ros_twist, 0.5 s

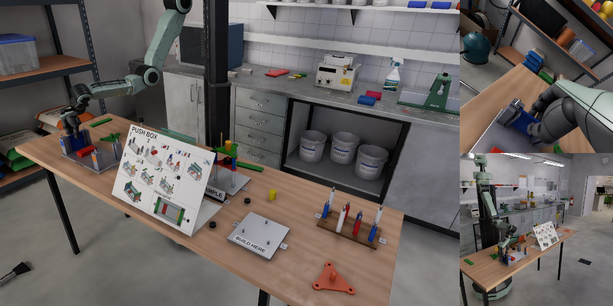R 653 230 95, 0 -1 -100, 65 -76 1, 12, tips 19 39 149, 31 69 150, 8 70 149, -14 52 67. Base. Camera 260 1666 734, -24 -84 -49, -96 26 2

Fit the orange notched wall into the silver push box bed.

twist: {linear: {x: -0.041, y: 0.022, z: 0.079}, angular: {x: -0.01, y: 0.00, z: 0.14}}
gripper: {position: 0.011}
thumb: {thumb_x: 0.000, thumb_y: 0.006, thumb_z: 0.000}
index: {index_x: 0.000, index_y: 0.000, index_z: 0.000}
middle: {middle_x: 0.000, middle_y: 0.000, middle_z: 0.002}
ring: {ring_x: 0.000, ring_y: -0.004, ring_z: 0.019}
cmd_vel: {linear: {x: 0.000, y: 0.000}, angular: {z: 0.000}}
